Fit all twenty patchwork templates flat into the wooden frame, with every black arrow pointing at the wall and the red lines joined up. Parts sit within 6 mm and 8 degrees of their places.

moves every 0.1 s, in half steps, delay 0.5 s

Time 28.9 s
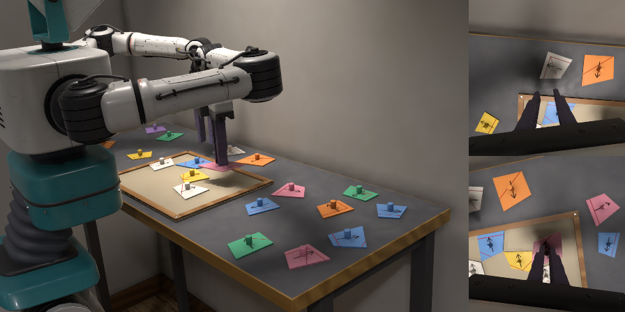C519 R481619568500600501533500406011e507551497 L474621624499600499579500439033e402545643

R500500500
hold
hold
R502500501 L500508500
R502502501 L501514498
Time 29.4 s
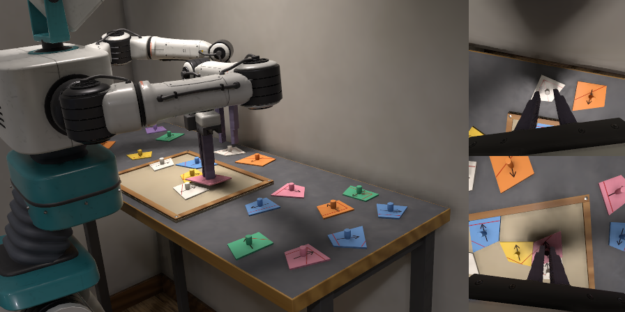C519 R474626566500600500536500407011e507555499 L487624630499600499584500446033e412549637

R500504500 L501518498
R500506500 L500518500
R500508500 L500516500
R500508500 L500512500
R498506499 L500510500
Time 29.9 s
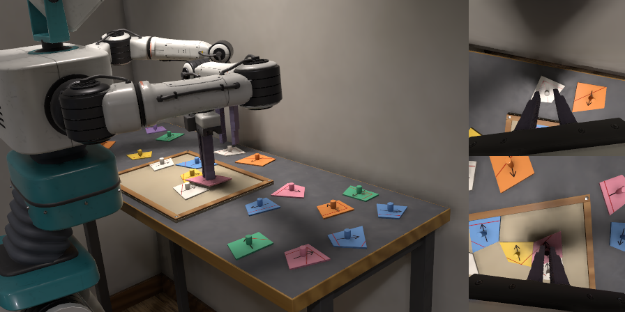C519 R474626566500600500536500407011e507555499 L487625630500600500584500446033e412549637

R496504500
L500502500
R498502499
hold
R500500500
